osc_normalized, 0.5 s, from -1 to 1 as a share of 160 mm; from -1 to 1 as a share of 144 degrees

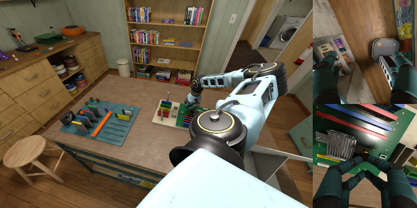R 234 -666 78, 6 -7 -100, 79 62 0, 7, tips 17 -12 130, 19 12 130, -19 5 130, -19 -4 130. L 300 356 231, 0 0 -100, 0 -100 0, 112, tips 19 66 131, 19 -66 131, -19 -66 131, -19 66 131. Base. Head -55 44. Camera 99 -69 660, 41 -59 -70, -82 -57 0

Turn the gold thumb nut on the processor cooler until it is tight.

[-0.009, -0.006, -0.003, 0.001, 0.002, -0.044, 1.00, 0.000, 0.000, 0.000, 0.000, 0.000, 0.000, 0.000, 0.000, 0.000, 0.000, 0.000, 0.000, 0.000, 0.000, 0.000, 0.000, 0.000, 0.000, -1.00, 0.000, 0.000, 0.000, 0.000, 0.000, 0.000, 0.000, 0.000, 0.000, 0.000, 0.000, 0.000, 0.000, 0.000, 0.000, 0.000, 0.000]
